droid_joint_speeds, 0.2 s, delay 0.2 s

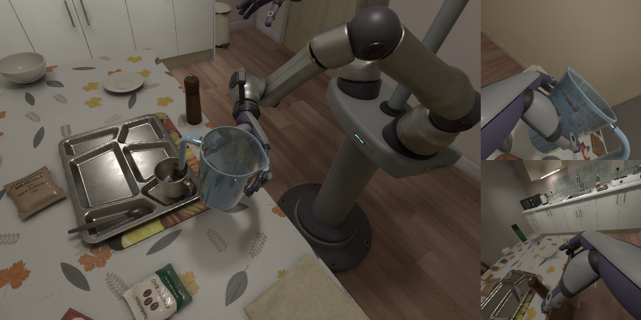R joints -30 1 124 92 -53 -15, 454 -194 1076, 73 31 -61, 37 -93 -3, 106, tips 16 -12 136, 28 115 137, 5 116 138, -18 116 134. L joints -18 59 96 -88 96 -119, 634 262 945, 77 60 -19, 63 -75 18, 106, tips 16 12 135, 29 -118 134, 6 -112 139, -17 -109 134. Camera 738 618 1379, -22 -64 -74, -96 26 7

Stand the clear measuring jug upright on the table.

[0.00, 0.00, 0.00, 0.00, 0.00, 0.00, 0.00, 0.000, 0.000, 0.000, 0.000, 0.000, 0.000, 0.000, 0.000, 0.000, 0.000, 0.000, 0.000, 0.24, 0.38, -0.34, 0.20, 0.20, 0.01, 0.10, -0.008, -0.002, 0.004, 0.000, 0.005, 0.000, 0.000, -0.007, 0.001, 0.004, 0.026, 0.005]
